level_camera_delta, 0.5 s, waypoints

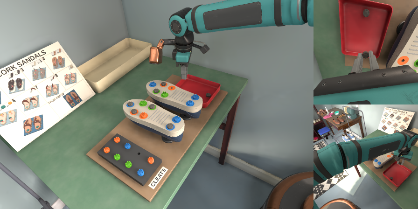R 68 506 730, 0 100 0, -25 0 -97, 19. Camera 610, -7 67 74, 99 10 0

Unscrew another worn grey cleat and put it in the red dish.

R503566503500528500481
